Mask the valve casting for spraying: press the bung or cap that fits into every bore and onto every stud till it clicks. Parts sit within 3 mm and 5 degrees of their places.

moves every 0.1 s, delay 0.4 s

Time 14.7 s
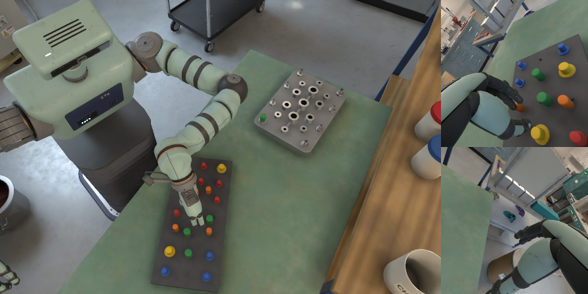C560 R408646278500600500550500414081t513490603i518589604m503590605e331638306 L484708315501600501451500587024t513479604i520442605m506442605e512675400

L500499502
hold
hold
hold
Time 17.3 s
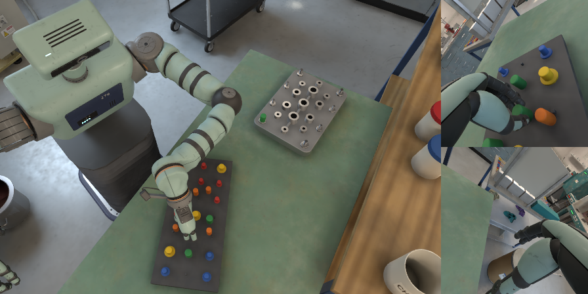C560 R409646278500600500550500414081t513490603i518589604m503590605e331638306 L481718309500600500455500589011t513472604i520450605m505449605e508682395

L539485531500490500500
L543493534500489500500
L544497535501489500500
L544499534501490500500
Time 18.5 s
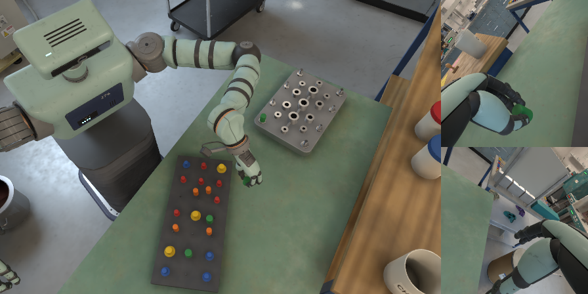C560 R409646278500600500550500414081t513490603i518589604m503590605e331638306 L525703343500600499425500566010t513472604i521450605m504449605e523671430

L543499534501490499500
L543499534501490499500
L542499533500489499500
L539498531500490499500
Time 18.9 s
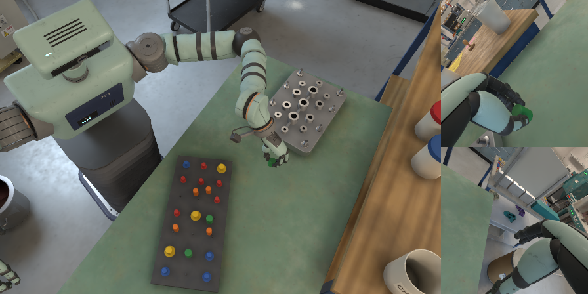C560 R409646278500600500550500414081t513490603i518589604m503590605e331638306 L544703358499600499415500553010t512472604i520450605m504449605e524670444

L535499528500492500500
L525500521500494500500
L516500513500496499500
L507500506
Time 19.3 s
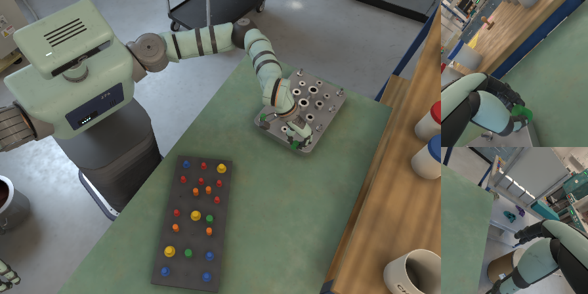C560 R409646278500600500550500414081t513490603i518589604m503590605e331638306 L561703371500600500408500540010t512472604i520450605m504449605e523669454

L501499502
L499498501
hold
hold
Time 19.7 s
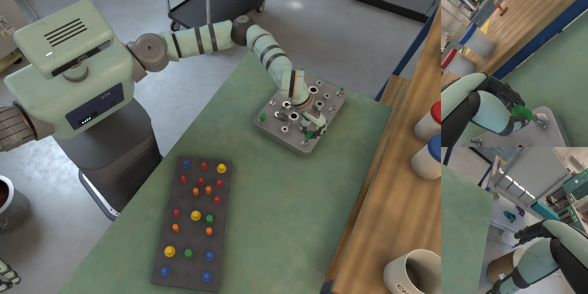C560 R409646279500600500550500414081t513490603i518589604m503590605e331638306 L574704381500600500405500531010t512472604i520450605m504449605e522669457

hold
L498498500
hold
L498498500
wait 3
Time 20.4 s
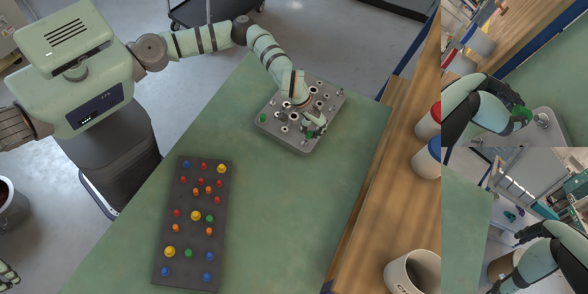C560 R409646278500600500550500414081t513490603i518589604m503590605e331638306 L574704381500600500405500531010t512472604i520450605m504449605e522669458

L498504500500500498500
L498509499500500496500
L498509500500500497500
L498508500
L499508501
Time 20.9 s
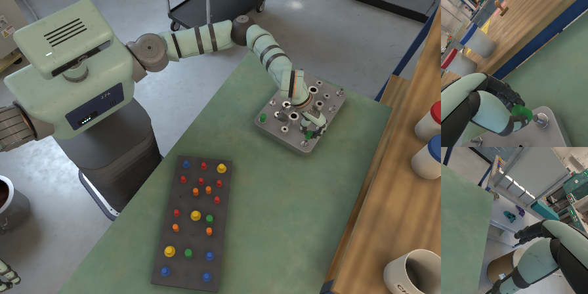C560 R409646278500600500550500414081t513490603i518589604m503590605e331638306 L574704381500600500405501531010t512472604i520450605m504449605e522669458

L499508501
L499509501
L499509501
L499508500
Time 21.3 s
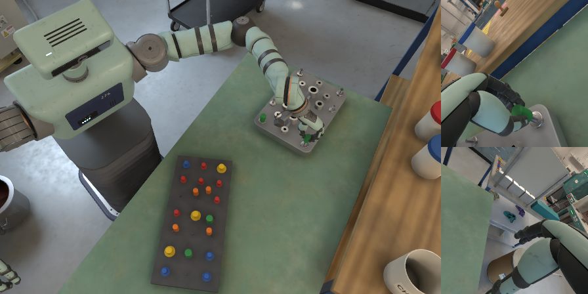C560 R409646278500600500550500414081t513490603i518589604m503590605e331638306 L573708380504600500405504531010t512472604i520450605m504449605e522671458

L499508500
L499507501
L499508501
L499508501
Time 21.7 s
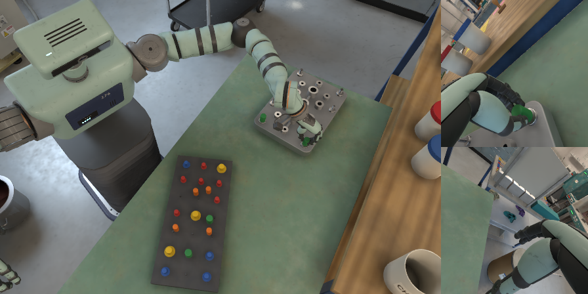C560 R409646278500600500550500414081t513490603i518589604m503590605e331638306 L573714380504600500405504531010t512472604i520450605m504449605e522672459

Lt504481494i498512496m501512495
Lt504480493i498511497m501511496
hold
L499506500t502485495i499508497m500508497
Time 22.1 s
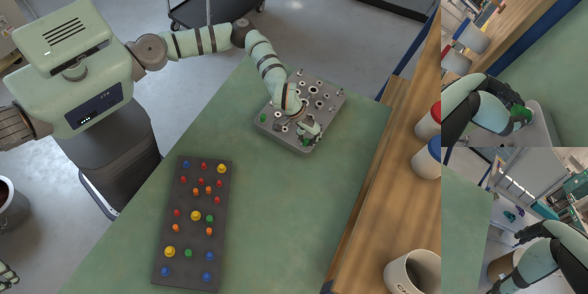C560 R408646279500600500550500414081t513490603i518589604m503590605e331638306 L573715380505600500405505531010t511472603i520450605m504449605e522673459

L499503500t500495499i499503499m500503499
L499500500t500501500i500500499m499500500
L499498501t500501500i499499500m500499500
L499495501t500502500i500498500m500498500
L499488501t500502500i500497500m500498500
L497481499t500504500i500494500m500495500
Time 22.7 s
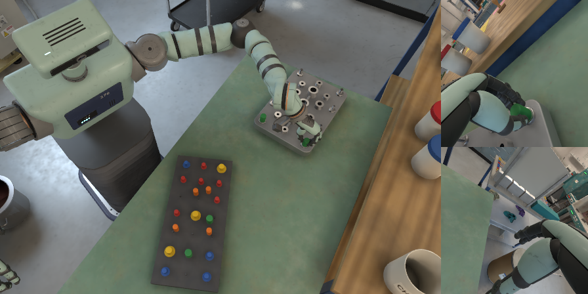C560 R409646278500600500550500414081t513490603i518589604m503590605e331638306 L573715381504600500405504531011t512472604i520449605m504448605e522673458

L485480489500503500500t501505500m501496500
L473483477500506500500t501504500m501497500
L466489469500508500500t501502500
L463496466500509501500
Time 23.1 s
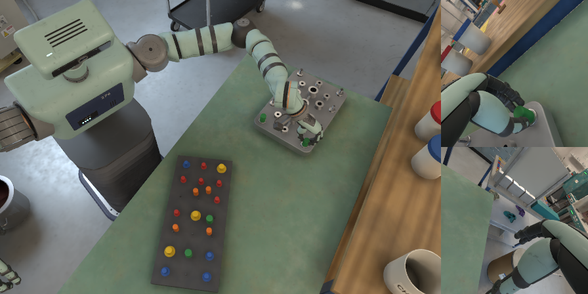C560 R409646278500600500550500414081t513490603i518589604m503590605e331638306 L573712380504600500405504531017t511475604i520447605m504446605e522672459

L462499465500510501500
L461499465500510501500e502501474
L461499466500510501500e501501471
L461499466500510500500e501506469
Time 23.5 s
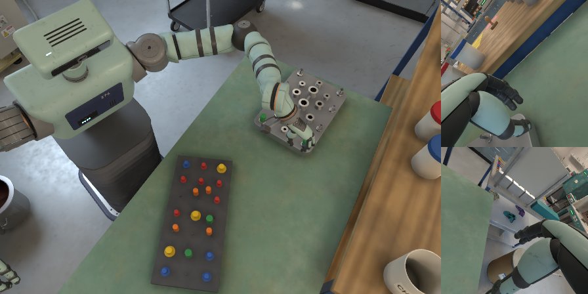C560 R409646278500600500550500414081t513490603i518589604m503590605e331638306 L561706369504600500409504540025t512479604i520442605m505442605e523671454

L461500466500509500500e499507466
L462500465500509501500e497506465
L462499465500510501500
L462500467500510501500
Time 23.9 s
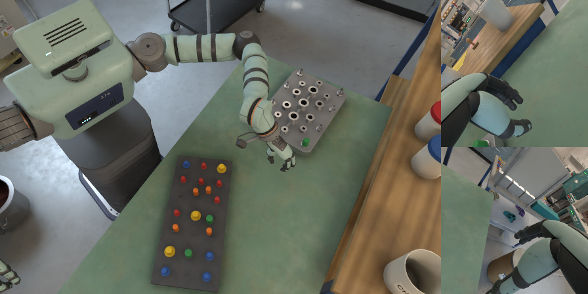C560 R409646278500600500550500414081t513490603i518589604m503590605e331638306 L545706353503600500416503554025t512479604i520442605m505442605e524672443

L462499467500510501500
L462500466500510501500
L461499465499510501500
L461499466499510500500
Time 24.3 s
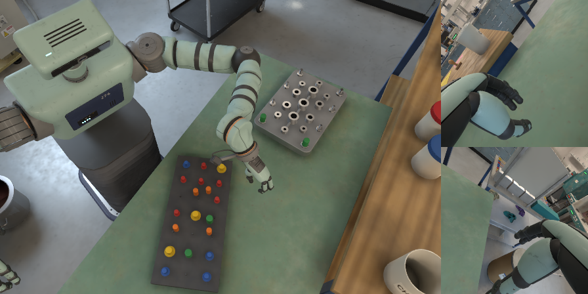C560 R409646278500600500550500414081t513490603i518589604m503590605e331638306 L528707337502600500424502565025t512479604i520442605m505442605e523674428

L462499467499509500500
L462499467499509501500
L462500466500510501500
L463500467500510500500
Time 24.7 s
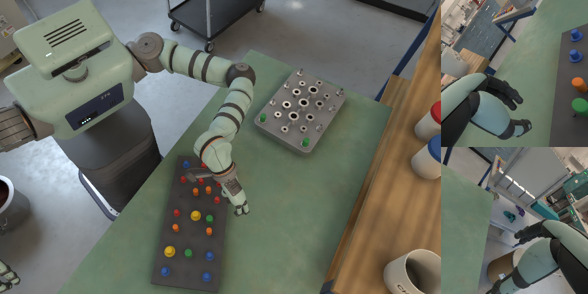C560 R409646278500600500550500414081t513490603i518589604m503590605e331638306 L513707324501600500434500575025t512479604i520442605m505442605e519675412

L466502470499509500500
L470503474499508501500
L479505482499505500500
L489507491499503500500
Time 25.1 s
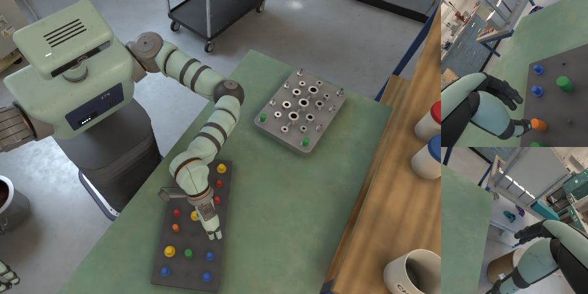C560 R408646278500600500550500414081t513490603i518589604m503590605e331638306 L496707308500600501445499584025t512479604i520442605m505442605e510676396

L496504497
hold
hold
hold
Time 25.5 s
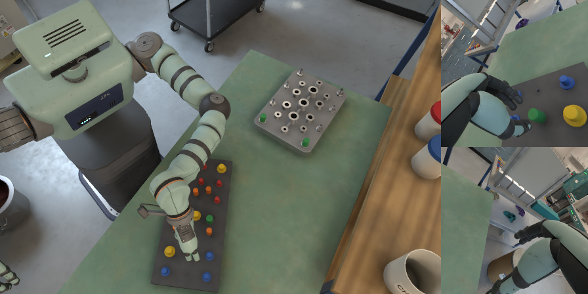C560 R408646278500600500550500414081t513490603i518589604m503590605e331638306 L483710295500600501456499590025t512479604i520442605m505442605e500678385

hold
hold
L501499503
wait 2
L500498502
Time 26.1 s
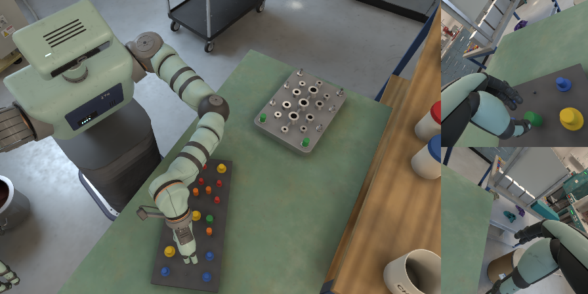C560 R408646278500600500550500414081t513490603i518589604m503590605e331638306 L482711294500600501457499590025t512479604i520442605m505442605e499678385

hold
L500499502
L500504502499500500500
L500510502
L500512502
L500511501t500497500i500503500m501503500
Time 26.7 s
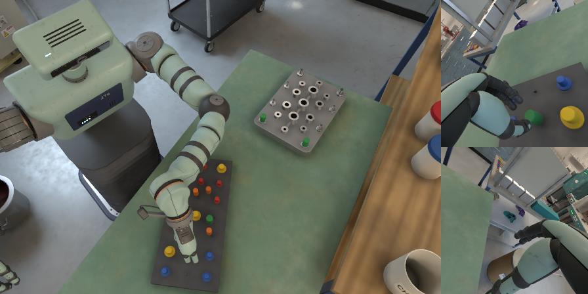C560 R408646278500600500550500414081t513490603i518589604m503590605e331638306 L482711295500600501456499590025t512479604i520442605m505442605e499679385

L500508501t500495500i500505500m501505500
L500504502i500505500
L500501502t500496500i500505500m500505500
L500500502t500496500i500505500m500505500
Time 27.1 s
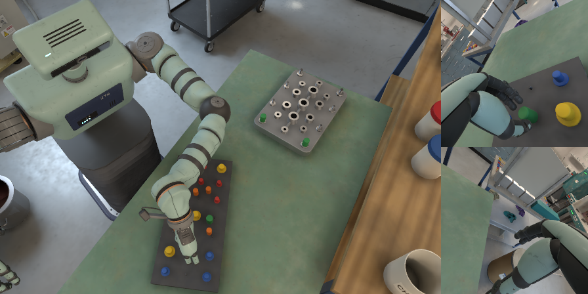C560 R408646278500600500550500414081t513490603i518589604m503590605e331638306 L483716295500600500456500590025t512479604i520442605m505442605e500681386

Lt500501500i500501500m500505500
Lt501497499i499503499m500502499
Lt502488497i499506498m499504498
Lt502480493i498509497m499507496
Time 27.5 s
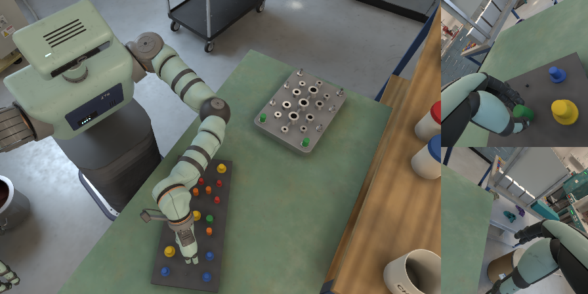C560 R408646278500600500550500414081t513490603i518589604m503590605e331638306 L483718295500600500456500590015t512475604i520447606m506447605e500683386

L500497501t502484495i499507498m499506497
L500489501t501485495i498508497m500507497
L501479504500499500500i498509497
L506469513500496500500t501485495m500508497
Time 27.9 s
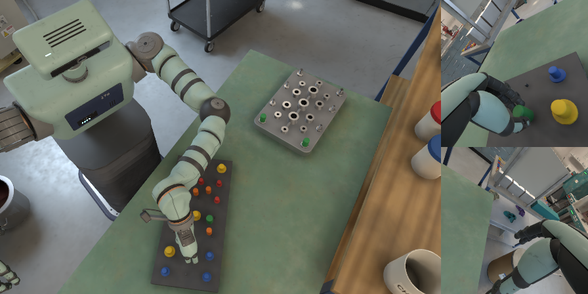C560 R408646278500600500550500414081t513490603i518589604m503590605e331638306 L482718295500600500456500590012t513474604i520449605m505450605e500683386

L513465523500493500500
L521473535500491500500t501483494i499510497m499509496
L526485544500490500500t502481493i498511496e527488532
L528494548501489500500t502480492i498512496m500510495
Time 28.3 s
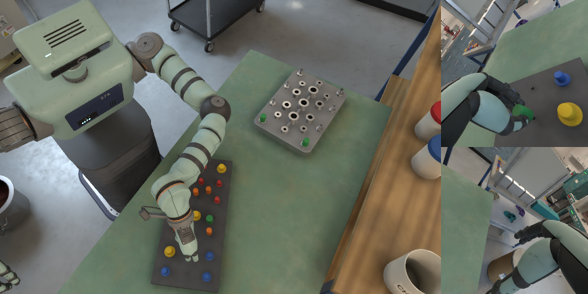C560 R408646278500600500550500414081t513490603i518589604m503590605e331638306 L483714295500600500456500590011t513473604i520449605m505449605e500681386

L529498549501489500500i498511496
L529498549501489500500
L529498549501489500500
L529499549501489501500
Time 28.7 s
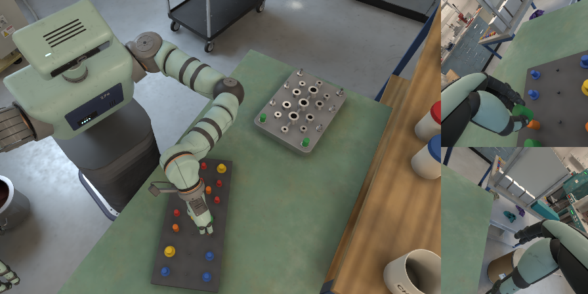C560 R408646278500600500550500414081t513490603i518589604m503590605e331638306 L492703312500600499443501582010t512473604i520449605m505450605e509674396

L529499549502489501500
L529499549502488500500
L529498548501488500500
L528498548501489500500
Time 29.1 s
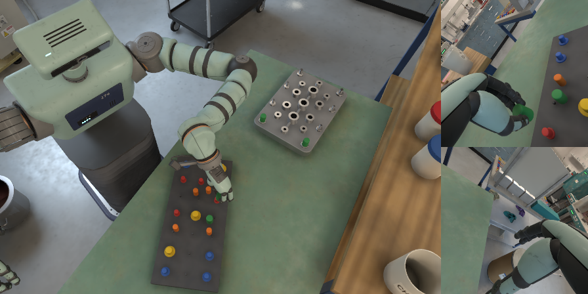C560 R408646278500600500550500414081t513490603i518589604m503590605e331638306 L505703333500600498430501572010t512472604i521449605m506449605e519671415

L528499549501489500500
L529499549501489500500
L529498548501489500500
L528499548501489500500
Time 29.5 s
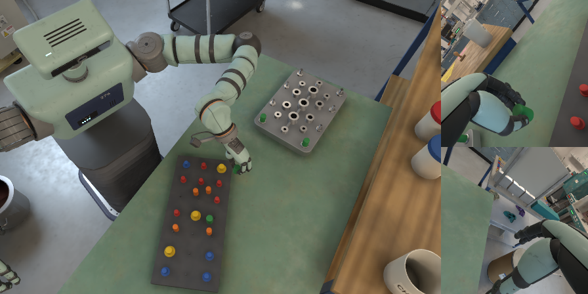C560 R409646278500600500550500414081t513490603i518589604m503590605e331638306 L518703354500600499419501559010t512472604i521449605m506449605e524668436

L528499549501489500500
L528498548500489500500
L528498547500489500500
L528498548501489500500
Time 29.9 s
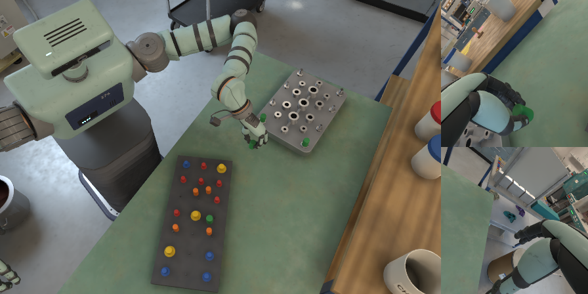C560 R409646278500600500550500414081t513490603i518589604m503590605e331638306 L530703375500600499410501544010t512472604i521449605m506449605e521664458

L528498548501489500500
L528498548500488500500
L528498547500489500500
L528499548501489499500
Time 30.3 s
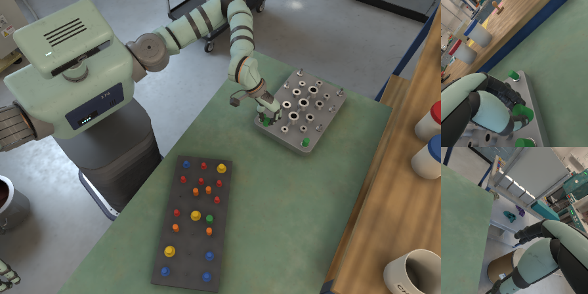C560 R409646279500600500550500414081t513490603i518589604m503590605e331638306 L543703396500600499404500529010t512472604i521449605m506449605e513658477

L527498547501489499500e485495513
L527498547500489500500
L528498547500489500500
L528498548501489499500
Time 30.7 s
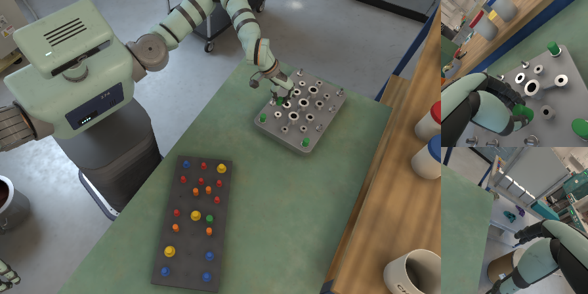C560 R409646279500600500550500414081t513490603i518589604m503590605e331638306 L556703417500600499401500512010t512472604i521449605m506449605e502651488

L527498547501489499500
L525499544500490499500
L522500540500491499500
L517500530501493499500
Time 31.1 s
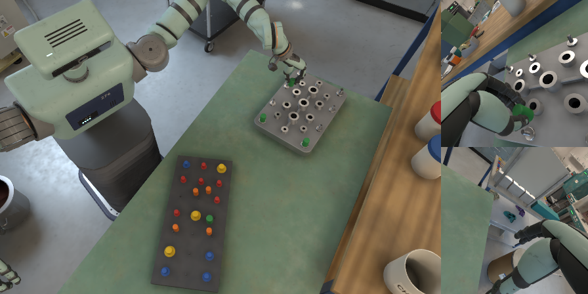C560 R409646278500600500550500414081t513490603i518589604m503590605e331638306 L568703438499600499400499495010t512472604i521449605m506449605e496649493

L510500518501496500500
L504500509
hold
hold
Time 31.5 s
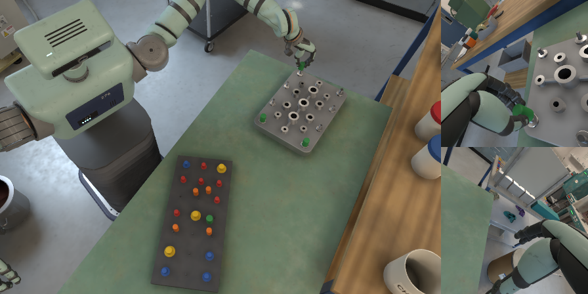C560 R409646279500600500550500414081t513490603i518589604m503590605e331638306 L579704457500600499402500481010t512472604i521449605m506449605e494648494

L499498499500500499500
hold
hold
hold
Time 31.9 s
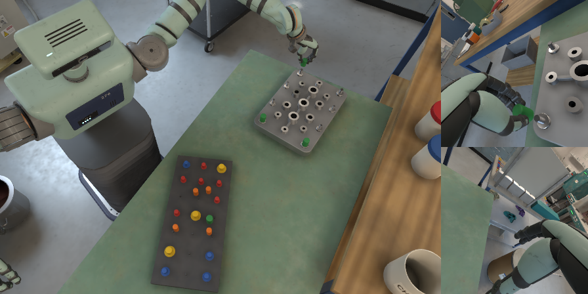C560 R409646279500600500550500414081t513490603i518589604m503590605e331638306 L581704460500600500402500479010t512472604i521449605m506449605e494648494

hold
L498498500
L497498499t503481493i497512496
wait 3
L499503501502500498500e503504500
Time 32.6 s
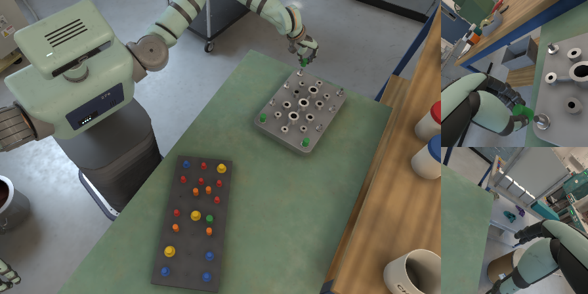C560 R409646279500600500550500414081t513490603i518589604m503590605e331638306 L581704460500600500402500479010t512472604i521449605m506449605e494648494

L498507500503500497500
L498508499
L499508500
L499508500
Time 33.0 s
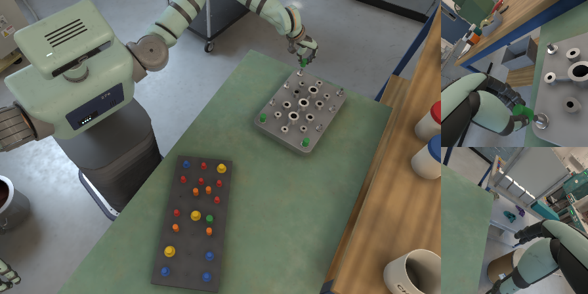C560 R409646279500600500550500414081t513490603i518589604m503590605e331638306 L581704460500600500402500479010t513472604i521449606m506449605e494648494

L499508501500500499500
L498509501
L498509500
L499509500
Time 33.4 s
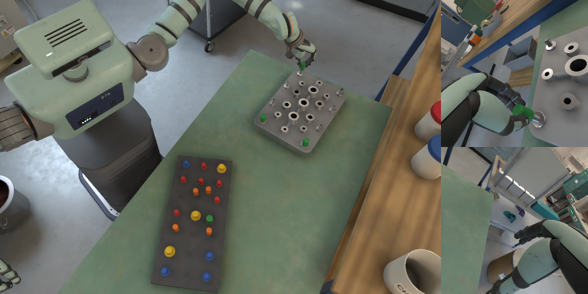C560 R409646279500600500550500414081t513490603i518589604m503590605e331638306 L581708460503600503402503479010t513472604i521449606m506449605e495648494

L499508500
L498506501
L499508500
hold
